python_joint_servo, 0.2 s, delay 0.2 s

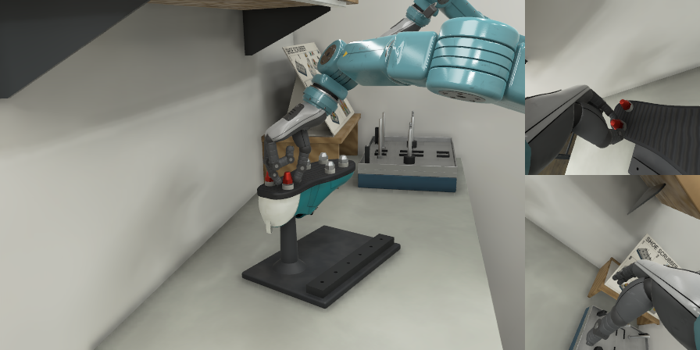R joints 118 42 -72 99 78 -98 55, 532 -195 354, 0 0 -100, 100 0 0, 96, tips 15 -12 123, 21 106 124, 4 106 125. L joints 129 49 -117 96 72 -83 89, 581 346 212, 0 0 -100, -73 -68 1, 10, tips 15 -29 124, 16 -65 125, 7 -44 66. Torso joints 275. Base. Camera 197 1125 470, 47 -84 -28, -88 -48 -5
right.servo_j([2.059, 0.725, -1.252, 1.731, 1.358, -1.713, 0.955])
right.gripper.move(0.096)
right.move_thumb(0.015, -0.012, 0.123)
right.move_index(0.021, 0.106, 0.124)
right.move_middle(0.004, 0.106, 0.125)
left.servo_j([2.255, 0.853, -2.042, 1.675, 1.262, -1.444, 1.545])
left.gripper.move(0.010)
left.move_thumb(0.015, -0.029, 0.124)
left.move_index(0.016, -0.065, 0.125)
left.move_middle(0.007, -0.044, 0.066)
torso.move(0.275)
base.move(0.000, 0.000, 0.000)

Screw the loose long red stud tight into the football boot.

right.servo_j([2.060, 0.724, -1.252, 1.734, 1.359, -1.714, 0.958])
left.servo_j([2.205, 0.639, -2.063, 1.436, 1.394, -1.737, 2.013])
left.gripper.move(0.004)
left.move_thumb(0.015, -0.033, 0.124)
left.move_index(0.016, -0.060, 0.125)
left.move_middle(0.007, -0.043, 0.074)
